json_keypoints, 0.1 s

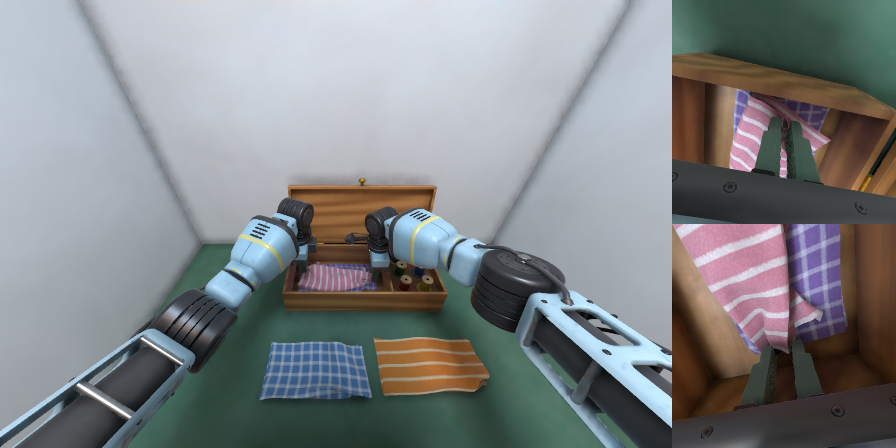R 619 -124 41, -1 0 -100, 100 0 -1, 18. L 619 99 75, 3 0 -100, 100 -1 3, 8. Base. Head 0 38. Camera 152 0 609, 79 0 -62, 0 -100 0
{"right": {"points": [620.1, -124.2, 161.0, 600.0, -124.3, 41.2, 637.7, -124.5, 40.9]}, "left": {"points": [615.4, 99.8, 194.8, 633.3, 99.2, 75.4, 605.4, 99.4, 74.4]}, "base": [0.0, 0.0, 0.000], "head": [-0.002, 0.663]}

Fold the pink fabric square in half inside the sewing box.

{"right": {"points": [620.1, -124.2, 161.0, 603.5, -124.3, 41.2, 634.2, -124.5, 40.9]}, "left": {"points": [615.4, 99.5, 195.1, 632.3, 99.0, 75.6, 606.4, 99.2, 74.8]}, "base": [-0.1, 0.2, -0.001], "head": [-0.004, 0.663]}
